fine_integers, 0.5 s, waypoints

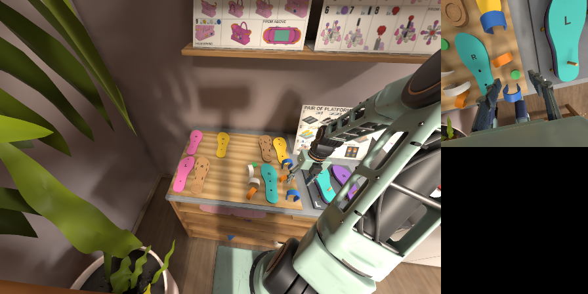R 421 -177 98, 1 0 -100, 0 -100 0, 73. Base. Camera 0 145 715, 69 8 -72, 12 -99 0
42056,-17692,9833,-31395,-64,-87,7286,0,0,0

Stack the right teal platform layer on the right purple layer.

41201,-6788,7879,-31355,60,-77,7287,-7,-28,0
